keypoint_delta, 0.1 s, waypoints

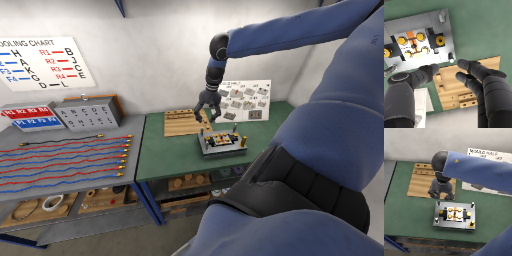R 77 429 584, -9 100 3, -99 -9 9, 36, tips 0 -30 177, 15 28 178, -15 28 178. Base. Head -44 40. Camera 609, 0 65 76, 100 0 0

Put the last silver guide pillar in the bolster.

R534470489525506498459494506t500483500i500517500m500518500 B500500500 E504501
